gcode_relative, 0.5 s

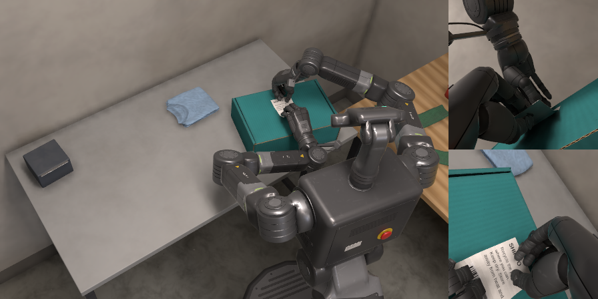R 566 -101 126, -15 -9 -98, 84 52 -18, 12, tips 15 33 124, 21 60 125, 4 61 125, -13 61 122, -27 63 109. L 492 -98 133, 86 -5 -50, -50 6 -86, 0, tips 15 -40 123, 20 -51 126, 4 -51 125, -12 -50 120, -27 -48 109. Base. Camera -537 655 1560, 54 -26 -80, -39 -92 3

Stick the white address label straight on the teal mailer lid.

T1 G91 G1 X-1.0 Y2.0 Z-7.7
T2 G91 G1 X0.0 Y0.0 Z0.0 A0.0 B0.0 C0.0 S0.3
